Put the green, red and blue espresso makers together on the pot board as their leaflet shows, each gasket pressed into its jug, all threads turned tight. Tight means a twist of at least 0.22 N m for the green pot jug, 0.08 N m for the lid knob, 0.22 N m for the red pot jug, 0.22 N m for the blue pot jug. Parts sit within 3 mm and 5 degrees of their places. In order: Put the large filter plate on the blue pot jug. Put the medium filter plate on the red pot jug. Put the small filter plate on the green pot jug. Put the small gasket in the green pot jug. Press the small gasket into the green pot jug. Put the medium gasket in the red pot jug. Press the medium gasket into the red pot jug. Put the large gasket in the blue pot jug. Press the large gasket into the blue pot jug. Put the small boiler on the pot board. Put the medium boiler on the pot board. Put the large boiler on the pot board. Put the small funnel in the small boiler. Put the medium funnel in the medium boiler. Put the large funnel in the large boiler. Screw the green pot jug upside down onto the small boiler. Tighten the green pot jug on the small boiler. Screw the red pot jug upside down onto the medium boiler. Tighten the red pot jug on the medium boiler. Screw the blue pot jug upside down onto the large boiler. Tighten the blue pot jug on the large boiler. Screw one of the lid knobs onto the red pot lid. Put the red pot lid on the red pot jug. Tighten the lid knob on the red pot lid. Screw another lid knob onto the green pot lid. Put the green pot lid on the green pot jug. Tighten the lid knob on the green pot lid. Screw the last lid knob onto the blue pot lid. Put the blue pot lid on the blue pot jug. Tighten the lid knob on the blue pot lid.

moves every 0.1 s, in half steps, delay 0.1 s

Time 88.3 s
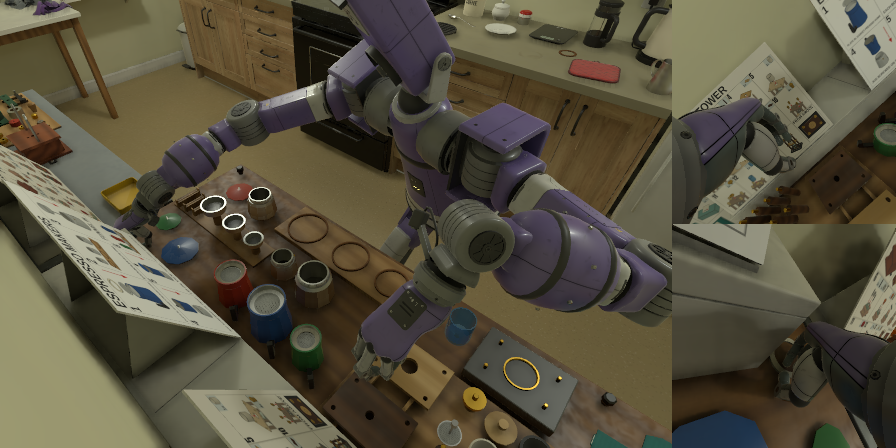C544 R363707442500600500401500486001t517535606i518558608m506543574r490540566e444637490 L517631321500600500581500558026t515474625i524433626m506433625r490460566e607610337

Rt501503500i501495500
Rt500503500
Rt500501498i500498498r500500499
Rt500503497i500497497m500500497r500500497
R500504500
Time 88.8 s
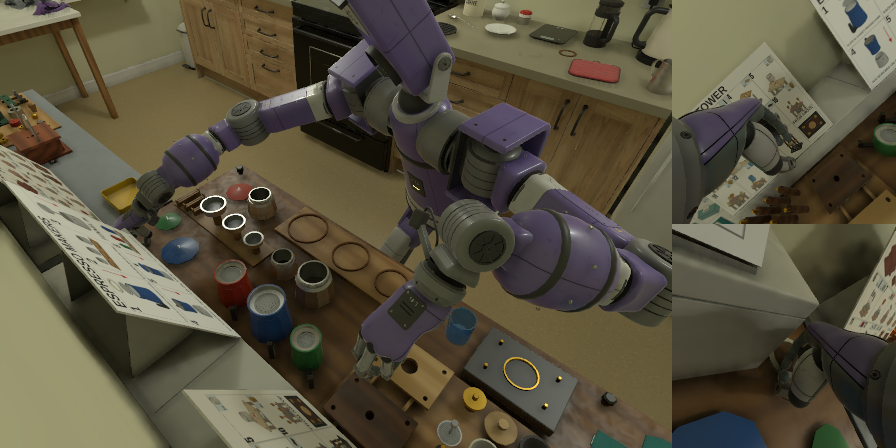C544 R363707442500600500401500486000t518536607i519554609m506543574r490540566e444637491 L517631321500600500581500558026t515474625i524433626m506433625r490460566e607610337

Rt501505498i501495498m500500497r500500497
Rm500500497r500500497
R500502500m500500497
R500504500m500500497r500500497
hold
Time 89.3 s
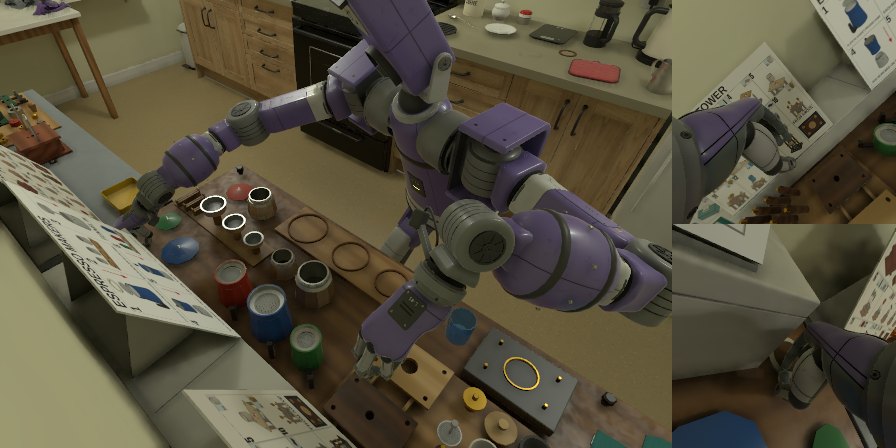C544 R363707442500600500401500486000t517535606i519554608m506544569r490540561e444637490 L517631321500600500581500558026t515474625i524433626m506433625r490460566e607610337

Rm500500497r500501497 L500500500
hold
hold
R500478500m500501498r500501499
R503450499
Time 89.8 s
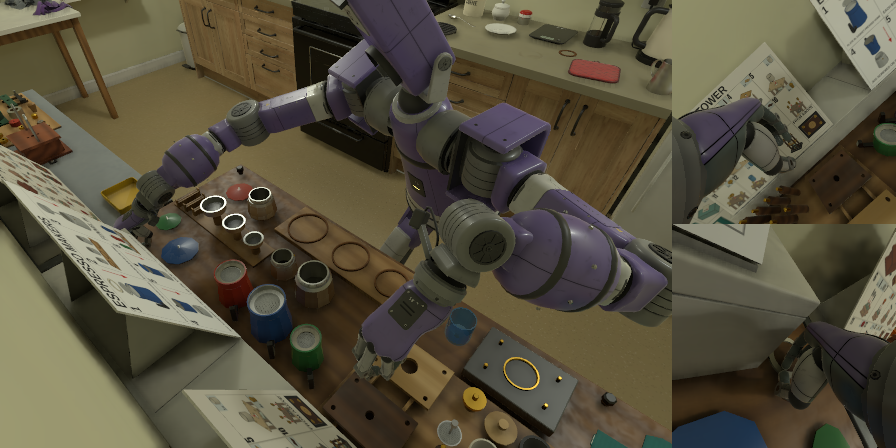C544 R363707442500600500401500486000t517535606i519554608m506544565r490541558e444637490 L517631321500600500581500558026t515474625i524433626m506433625r490460566e607610337

R503418497
R506400494501500498500
R509388493
R509390493e493450519
R514390490e493450513
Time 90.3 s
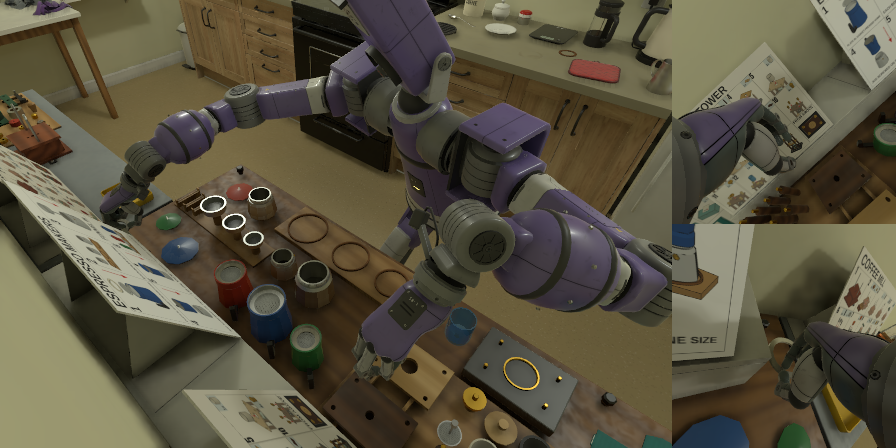C544 R364685441500600500401500486000t517535606i519554609m506545564r490542557e442628497 L517631321500600500581500558026t515474625i524433626m506433625r490460566e607610337

R521392484e495454507
R527394478501500498500
R535402472501500496500
R551422457
R568448446500500494500
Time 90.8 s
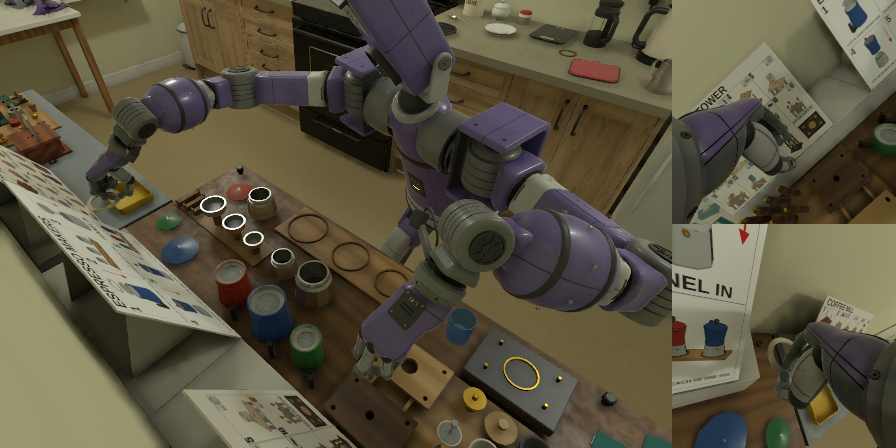C544 R371656436501600500401501486000t517535606i519554609m506545564r490542557e441616499 L517631321500600500581500558026t515474625i524433626m506433625r490460566e607610337

R580472437
R584492432502500494500e496492469
R586500431502498494500e497492467
R586500431500500494500e497496461
R585502433500500494500e498500453
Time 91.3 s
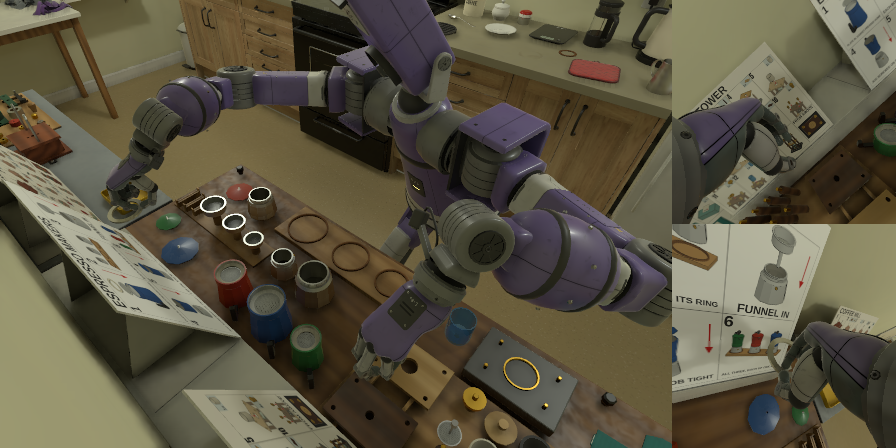C544 R392649419505600501401505486000t517535606i519554609m506545564r490542557e440613492 L517631321500600500581500558026t515474625i524433626m506433625r490460566e607610337

R585500433502500494500e500498447
R589500430502500494500e502498439
R586500431500500494500e504498440
R585500433
R585500435501500496500
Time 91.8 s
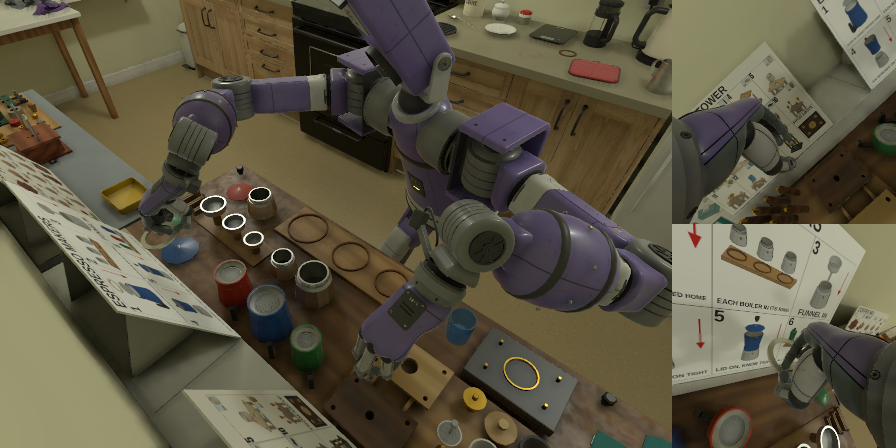C544 R419649398510599501401510486000t517535606i519554609m506545564r490542557e440613477 L517631321500600500581500558026t515474625i524433626m506433625r490460566e607610337

R588498432500500494500
R586500431500498494500e521492425
R586500431502498494500e525474428
R585500435501500496500e530466428
R567500448499500496500e527464448
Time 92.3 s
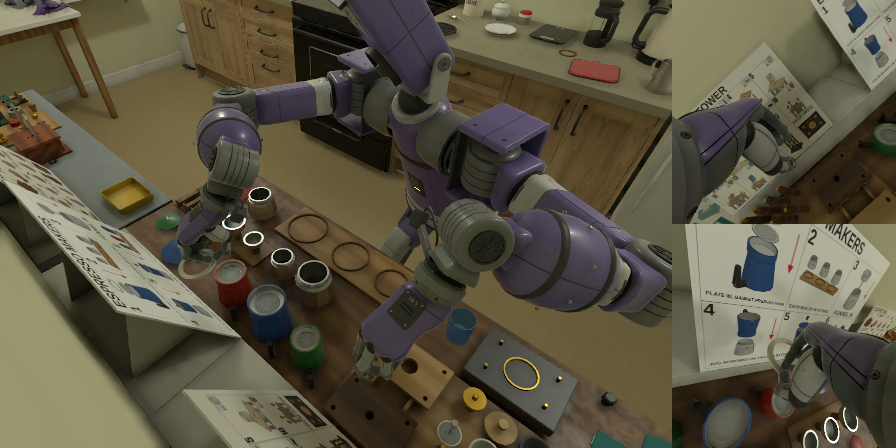C544 R443649380514599502402515486000t517535606i519554609m506545564r490542557e445610457 L517631321500600500581500558026t515474625i524433626m506433625r490460566e607610337

R547502464e521470465
R524498481
R508502494
hold
hold
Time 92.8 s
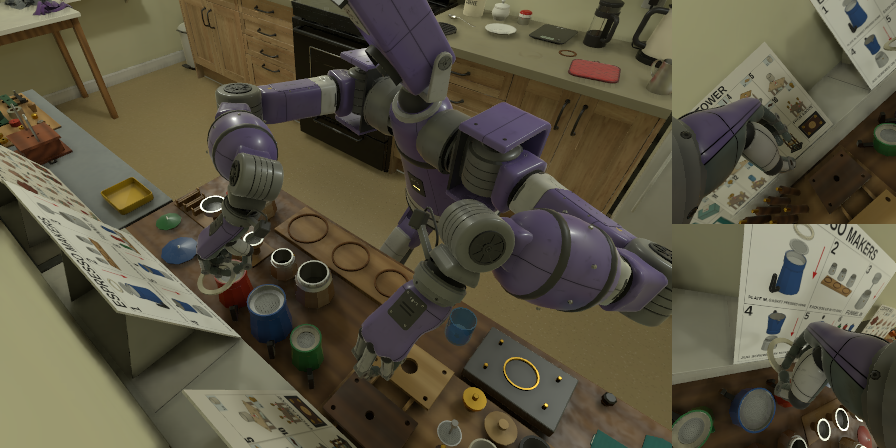C544 R452649373516599502402516486000t517535606i519554609m506545564r490542557e450605448 L517631321500600500581500558026t515474625i524433626m506433625r490460566e607610337

B499500500
B492501500
B479501500
B465502500
B453503500
B445504500
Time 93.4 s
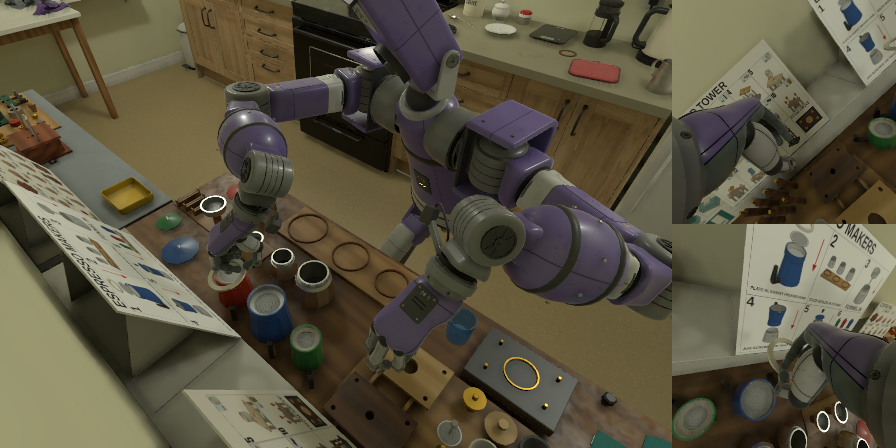C544 R456649375516599503402517486000t517535606i519554609m506545564r490542557e457605453 L521632324500600500581500558026t515474625i524433626m506433625r490460566e614610342

B441504501
B443504501
B449503500
B458502500
B471502500
